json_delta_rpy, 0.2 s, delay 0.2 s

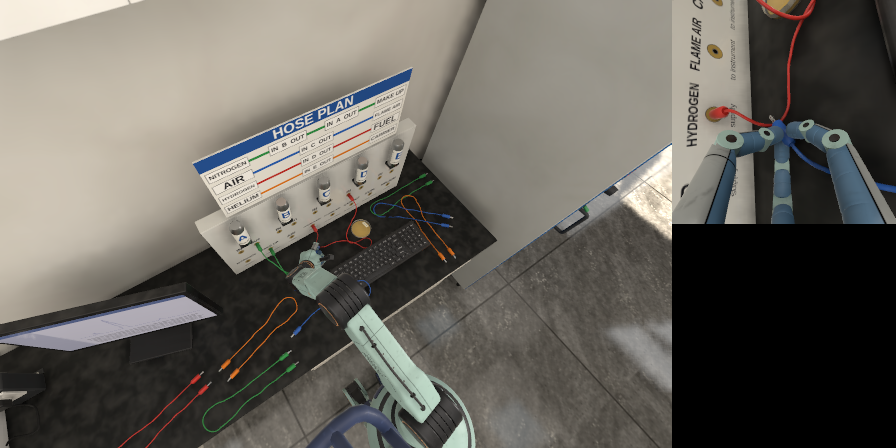R 621 -38 28, 50 -53 -68, -47 49 -73, 8, tips 0 -9 143, 12 4 145, -13 4 145. Base. Camera 168 169 1216, 39 -26 -89, -54 -84 1

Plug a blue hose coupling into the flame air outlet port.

{"arm": {"position": {"x": 0.1, "y": -0.1, "z": 7.0}, "grip": 0.00, "middle": {"middle_x": 1.1, "middle_y": 0.4, "middle_z": 0.1}}}
